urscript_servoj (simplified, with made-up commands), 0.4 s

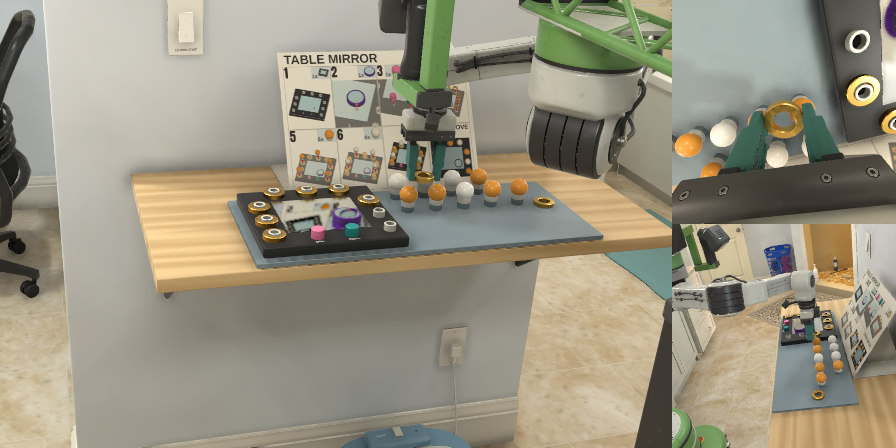R joints 49 98 -101 117 93 -77 76, 817 5 96, 0 0 -100, 15 99 0, 40. Torso joints 407. Base. Camera -710 668 730, 87 -28 -41, -28 -96 5
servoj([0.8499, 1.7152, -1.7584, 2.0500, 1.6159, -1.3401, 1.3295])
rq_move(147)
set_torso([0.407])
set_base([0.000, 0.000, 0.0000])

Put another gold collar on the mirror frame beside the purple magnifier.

servoj([0.7009, 1.6934, -1.7868, 2.1448, 1.5566, -1.3269, 1.4668])
rq_move(253)
set_torso([0.404])
set_base([0.000, 0.000, 0.0001])
